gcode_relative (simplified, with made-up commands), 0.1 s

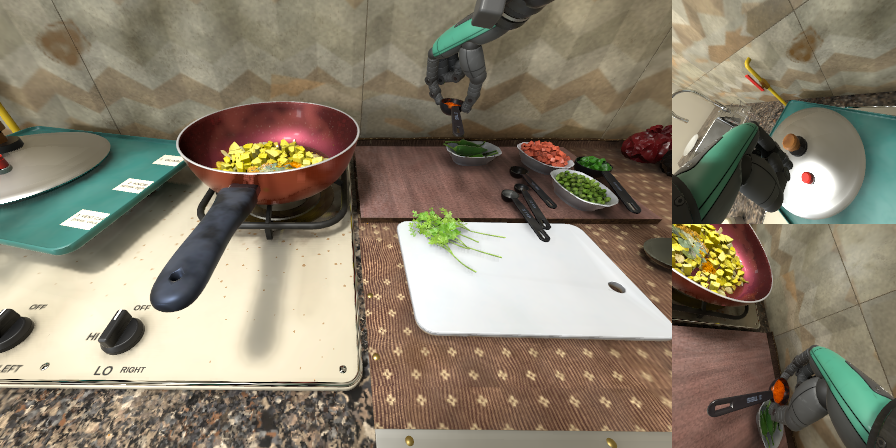R 707 -193 158, 22 -26 -94, 76 65 0, 22, tips 15 20 124, 15 70 125, 6 44 64, -10 42 58, -22 41 52. L 617 517 196, -2 0 -100, -71 -70 2, 0, tips 21 -44 81, 18 -48 124, 6 -44 74, -10 -40 66, -22 -38 60. Base. Head 0 24. Camera 217 0 305, 76 0 -65, 0 -100 0

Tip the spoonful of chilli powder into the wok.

T1 G91 G1 X-6.2 Y18.6 Z7.4 A0.3 B0.1 C-1.5 S6.6
